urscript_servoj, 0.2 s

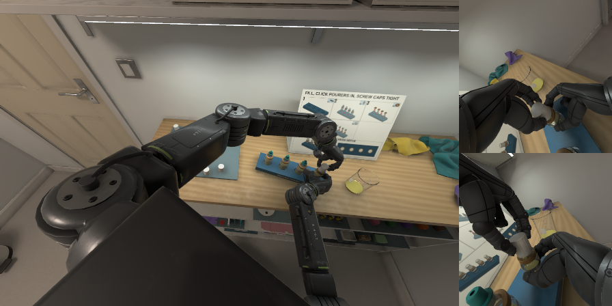R joints 14 -1 -34 83 -55 -60 144, 599 -69 906, 84 29 -45, 32 -95 0, 29, tips 13 18 104, 20 59 105, 5 59 105, -9 36 47, -18 35 42. L joints 76 8 -90 57 94 -47 -27, 602 -67 963, 0 2 -100, -36 93 2, 23, tips 12 -21 104, 21 -57 106, 5 -57 105, -8 -35 48, -18 -35 43. Torso joints 812. Base. Head 36 52. Camera 116 44 1475, 49 36 -79, 59 -81 0
servoj([0.2398, -0.0135, -0.5933, 1.4544, -0.9599, -1.0559, 2.5117]) # right
rq_move(164) # right
set_thumb([0.013, 0.018, 0.104]) # right
set_index([0.020, 0.059, 0.105]) # right
set_middle([0.005, 0.059, 0.105]) # right
set_ring([-0.009, 0.036, 0.047]) # right
set_little([-0.018, 0.035, 0.042]) # right
servoj([1.3221, 0.1393, -1.5722, 0.9881, 1.6492, -0.8196, -0.4642]) # left
rq_move(181) # left
set_thumb([0.012, -0.021, 0.104]) # left
set_index([0.021, -0.057, 0.106]) # left
set_middle([0.005, -0.057, 0.105]) # left
set_ring([-0.008, -0.035, 0.048]) # left
set_little([-0.018, -0.035, 0.043]) # left
set_torso([0.812])
set_base([0.000, 0.000, 0.0000])
set_head([0.6262, 0.9103])

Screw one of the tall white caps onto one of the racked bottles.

servoj([0.2397, -0.0129, -0.5927, 1.4575, -0.9589, -1.0569, 2.5095]) # right
rq_move(211) # right
set_thumb([0.015, 0.048, 0.094]) # right
set_index([0.019, 0.045, 0.101]) # right
set_middle([0.004, 0.045, 0.100]) # right
servoj([1.3832, 0.1824, -1.7104, 1.2384, 1.0963, -0.7837, 0.6097]) # left
rq_move(169) # left
set_thumb([0.012, -0.019, 0.104]) # left
set_index([0.021, -0.060, 0.106]) # left
set_middle([0.005, -0.060, 0.105]) # left
set_torso([0.811])
set_base([0.000, 0.000, -0.0001])
